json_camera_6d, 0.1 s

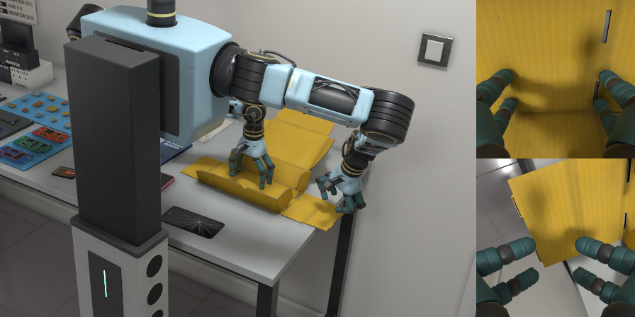R 259 126 1717, -22 72 66, -62 -63 47, 34, tips 19 -25 109, 19 25 110, -19 25 110, -19 -25 109. L 36 52 1865, -5 87 50, -80 -33 50, 90, tips 18 53 131, 19 -53 131, -19 -54 131, -19 53 131. Base. Camera 986, 5 -87 -50
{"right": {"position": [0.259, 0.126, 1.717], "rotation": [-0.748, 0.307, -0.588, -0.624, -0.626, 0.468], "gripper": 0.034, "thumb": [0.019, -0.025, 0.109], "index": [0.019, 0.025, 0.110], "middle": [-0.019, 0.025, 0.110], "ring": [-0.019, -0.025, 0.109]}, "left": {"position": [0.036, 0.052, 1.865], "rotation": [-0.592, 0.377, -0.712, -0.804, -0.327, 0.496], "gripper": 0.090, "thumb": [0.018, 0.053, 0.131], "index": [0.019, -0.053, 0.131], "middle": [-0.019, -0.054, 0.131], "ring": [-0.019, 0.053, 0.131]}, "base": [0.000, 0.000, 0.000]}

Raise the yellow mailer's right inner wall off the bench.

{"right": {"position": [0.271, 0.142, 1.717], "rotation": [-0.782, 0.280, -0.557, -0.571, -0.682, 0.458], "gripper": 0.034, "thumb": [0.019, -0.026, 0.109], "index": [0.019, 0.025, 0.110], "middle": [-0.019, 0.026, 0.110], "ring": [-0.019, -0.026, 0.109]}, "left": {"position": [0.035, 0.059, 1.869], "rotation": [-0.595, 0.376, -0.711, -0.803, -0.333, 0.495], "gripper": 0.075, "thumb": [0.018, 0.050, 0.132], "index": [0.019, -0.050, 0.132], "middle": [-0.019, -0.054, 0.131], "ring": [-0.019, 0.051, 0.132]}, "base": [0.000, 0.000, -0.001]}
